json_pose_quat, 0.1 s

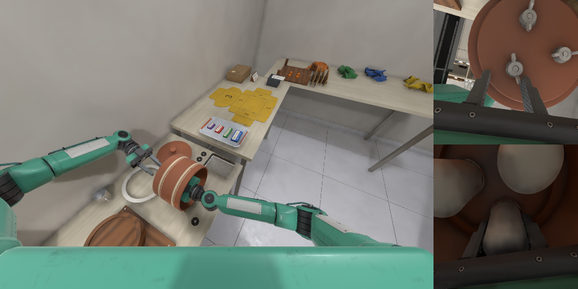R 464 207 168, 51 86 0, -79 46 -41, 49. L 497 285 190, -48 -77 -43, 87 -49 -9, 46. Base. Head 0 48. Camera 134 2 768, 67 0 -75, 0 -100 0
{"right": {"position": [0.464, 0.207, 0.168], "rotation": [0.675, -0.471, 0.525, 0.216], "gripper": 0.049}, "left": {"position": [0.497, 0.285, 0.190], "rotation": [0.236, 0.719, 0.446, -0.478], "gripper": 0.046}, "base": [0.000, 0.000, 0.000], "head": [0.000, 0.838]}

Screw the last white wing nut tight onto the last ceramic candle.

{"right": {"position": [0.464, 0.206, 0.168], "rotation": [0.676, -0.470, 0.526, 0.215], "gripper": 0.039}, "left": {"position": [0.483, 0.293, 0.197], "rotation": [0.236, 0.717, 0.446, -0.481]}}
